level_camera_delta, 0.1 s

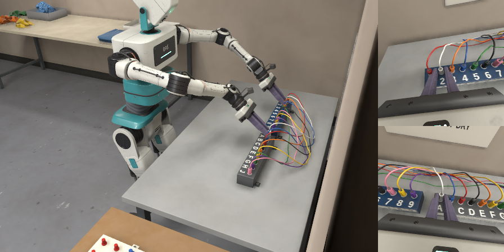R 342 845 1318, 69 64 -34, -45 1 -89, 15. L 496 851 1626, 64 70 -31, -44 0 -90, 23. Base. Camera 923, -1 52 85, 100 2 0

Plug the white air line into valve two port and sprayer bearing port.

R500504499500500500485 L500501500
